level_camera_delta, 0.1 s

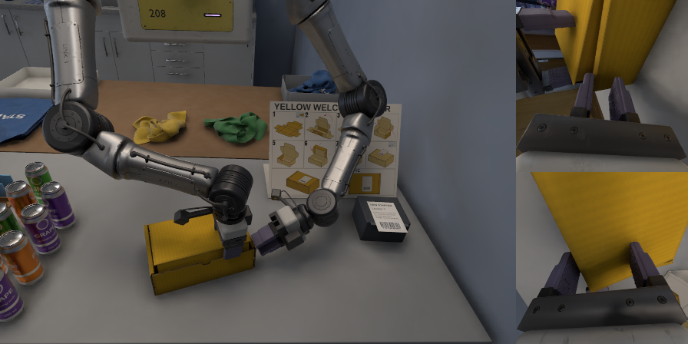R -40 568 512, -6 99 16, -35 -17 92, 70. L 39 592 522, -85 42 -32, 39 91 15, 24. Base. Camera 664, 3 59 81, 100 -6 0

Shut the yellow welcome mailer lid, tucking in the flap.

R500506499485500494500 L509490503500500500500 B500500500
